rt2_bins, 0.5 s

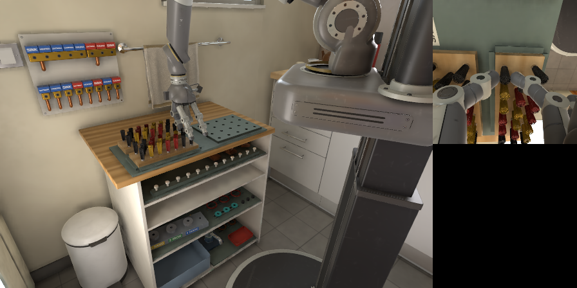R 561 -144 85, -5 3 -100, -87 48 6, 15, tips 0 -20 176, 30 113 167, 0 18 179, -30 112 167. Base. Camera 63 660 485, 36 -82 -45, -91 -40 1

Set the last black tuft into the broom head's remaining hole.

0 128 129 162 128 128 128 170 128 112 128 128 131 126 128 144 128 128 137 121 128 128 128
